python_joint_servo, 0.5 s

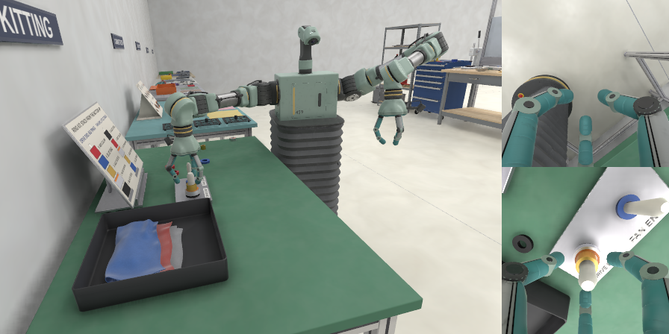R joints 89 56 -77 61 -140 124 33, 549 -515 82, 0 0 -100, -30 95 0, 63, tips 0 -40 147, 34 20 147, -35 20 147. L joints 131 42 -127 117 -98 79 42, 468 220 140, 17 0 -99, 99 0 17, 38, tips 0 27 146, 23 -13 146, -23 -13 146. Torso joints 313. Base. Camera 1505 -348 481, -93 4 -37, 6 100 -5
right.servo_j([1.545, 0.979, -1.344, 1.058, -2.439, 2.159, 0.578])
right.gripper.move(0.063)
right.move_thumb(0.000, -0.040, 0.147)
right.move_index(0.034, 0.020, 0.147)
right.move_middle(-0.035, 0.020, 0.147)
left.servo_j([2.286, 0.728, -2.223, 2.043, -1.712, 1.377, 0.740])
left.gripper.move(0.038)
left.move_thumb(0.000, 0.027, 0.146)
left.move_index(0.023, -0.013, 0.146)
left.move_middle(-0.023, -0.013, 0.146)
torso.move(0.313)
base.move(0.000, 0.000, 0.000)

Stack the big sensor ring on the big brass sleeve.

right.servo_j([1.659, 0.980, -1.405, 1.055, -2.463, 2.260, 0.518])
right.gripper.move(0.064)
left.gripper.move(0.037)
left.move_thumb(0.000, 0.028, 0.146)
left.move_middle(-0.024, -0.013, 0.146)
